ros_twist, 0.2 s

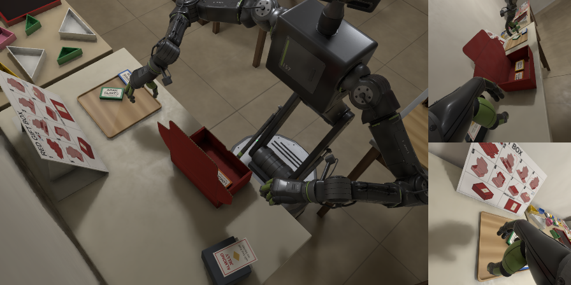R 499 -353 111, -1 0 -100, 88 -47 -1, 65, tips 15 7 125, 24 87 125, 7 87 125, -10 40 66, -21 39 59. L 420 240 152, 10 -15 -98, -53 83 -18, 30, tips 15 -24 124, 23 -69 126, 6 -69 125, -10 -40 66, -22 -39 59. Base. Camera 881 418 1171, -37 -37 -85, -76 65 5

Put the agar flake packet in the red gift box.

right_twist: {linear: {x: 0.093, y: -0.274, z: -0.018}, angular: {x: 0.00, y: 0.00, z: -0.42}}
right_gripper: {position: 0.065}
right_thumb: {thumb_x: 0.000, thumb_y: 0.000, thumb_z: 0.000}
right_index: {index_x: 0.000, index_y: 0.000, index_z: 0.000}
right_middle: {middle_x: 0.000, middle_y: 0.000, middle_z: 0.000}
right_ring: {ring_x: 0.000, ring_y: 0.000, ring_z: 0.000}
right_little: {little_x: 0.000, little_y: 0.000, little_z: 0.000}
left_twist: {linear: {x: 0.000, y: -0.002, z: 0.000}, angular: {x: 0.00, y: 0.00, z: 0.00}}
left_gripper: {position: 0.030}
left_thumb: {thumb_x: 0.000, thumb_y: 0.000, thumb_z: 0.000}
left_index: {index_x: 0.000, index_y: 0.000, index_z: 0.000}
left_middle: {middle_x: 0.000, middle_y: 0.000, middle_z: 0.000}
left_ring: {ring_x: 0.000, ring_y: 0.000, ring_z: 0.000}
left_little: {little_x: 0.000, little_y: 0.000, little_z: 0.000}
cmd_vel: {linear: {x: 0.000, y: 0.000}, angular: {z: 0.00}}
